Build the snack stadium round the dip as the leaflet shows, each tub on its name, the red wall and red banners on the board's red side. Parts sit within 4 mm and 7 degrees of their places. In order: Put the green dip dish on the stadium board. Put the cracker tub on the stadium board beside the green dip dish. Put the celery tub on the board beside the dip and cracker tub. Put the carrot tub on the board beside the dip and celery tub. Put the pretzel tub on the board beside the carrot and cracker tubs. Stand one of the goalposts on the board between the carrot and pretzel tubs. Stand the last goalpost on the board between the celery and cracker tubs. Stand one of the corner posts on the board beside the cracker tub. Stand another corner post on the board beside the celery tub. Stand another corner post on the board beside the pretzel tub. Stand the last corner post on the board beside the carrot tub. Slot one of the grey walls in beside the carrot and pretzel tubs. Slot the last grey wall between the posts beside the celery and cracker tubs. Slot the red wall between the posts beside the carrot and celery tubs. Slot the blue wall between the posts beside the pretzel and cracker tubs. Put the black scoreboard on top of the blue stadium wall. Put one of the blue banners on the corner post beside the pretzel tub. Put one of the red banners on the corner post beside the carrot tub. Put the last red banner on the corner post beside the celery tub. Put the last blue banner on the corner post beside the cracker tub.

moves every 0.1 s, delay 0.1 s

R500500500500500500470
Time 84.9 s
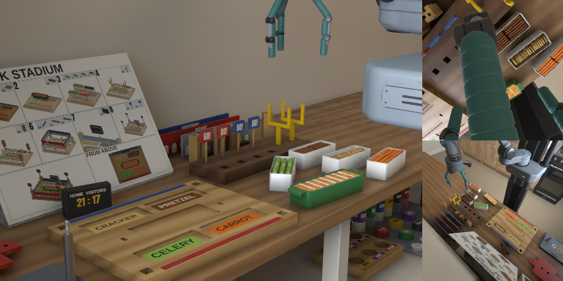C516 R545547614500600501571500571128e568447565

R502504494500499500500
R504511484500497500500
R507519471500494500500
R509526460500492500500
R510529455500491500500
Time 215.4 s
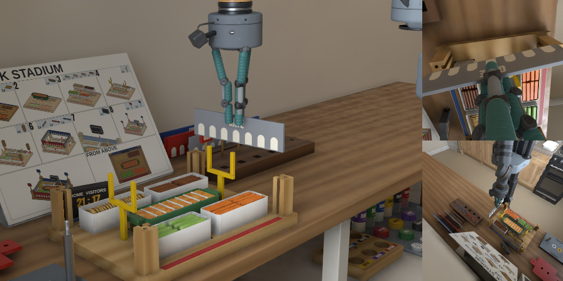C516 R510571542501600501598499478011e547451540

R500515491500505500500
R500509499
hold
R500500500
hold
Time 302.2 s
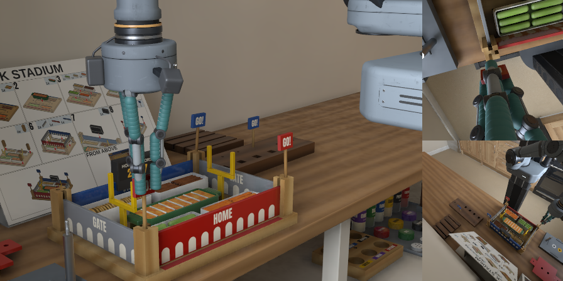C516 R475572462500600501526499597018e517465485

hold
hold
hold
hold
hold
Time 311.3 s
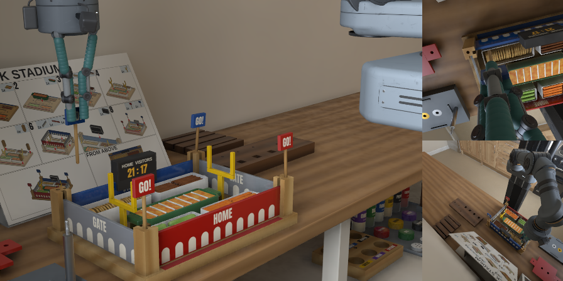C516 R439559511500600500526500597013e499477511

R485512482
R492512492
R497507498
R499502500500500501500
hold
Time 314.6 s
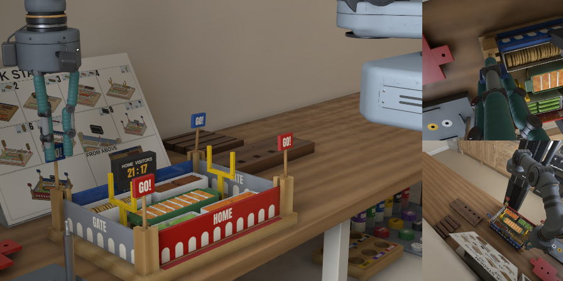C516 R434572504499600501526499596028e492489504

hold
hold
hold
R500489500
R501476499
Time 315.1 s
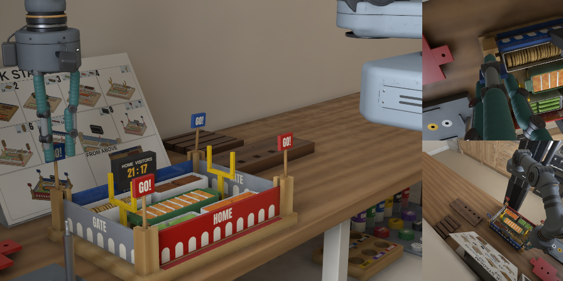C516 R434570504499600501527499596030e493488504

R505468497
R513466495500500499540
R526469489500500499540e522467502
R538474483500500500540
R546480481499500500540
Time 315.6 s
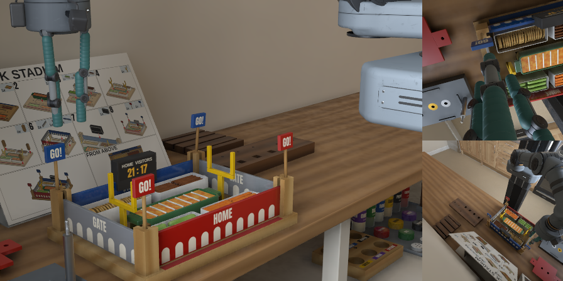C516 R444554499499600501526499596042e503472504

R547484480499500499540
R541488481499500498540
R534491483500500498540
R525494488500500499540
R517496493499500499532
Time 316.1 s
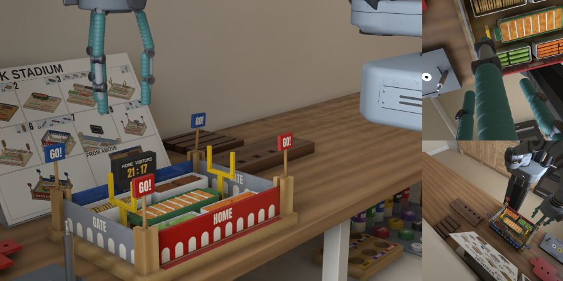C516 R464547489499600501526500597087e520458504

R508498497
R502500499
hold
hold
hold
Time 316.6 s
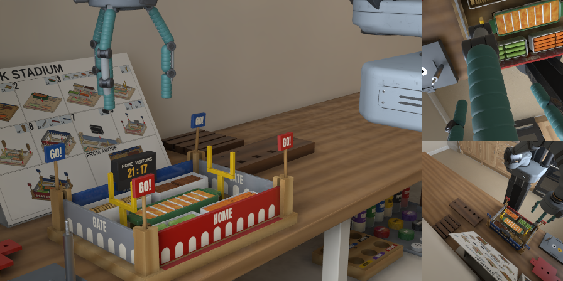C516 R466547489500600500526500597110e521457504

hold
hold
hold
hold
hold
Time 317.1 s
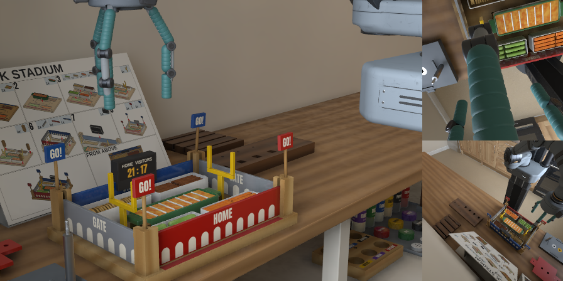C516 R466547489500600500526500597110e521457504

hold
hold
hold
hold
hold
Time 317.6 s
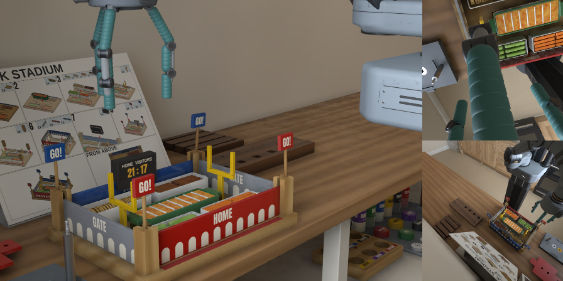C516 R466547489500600500526500597110e521457504

done
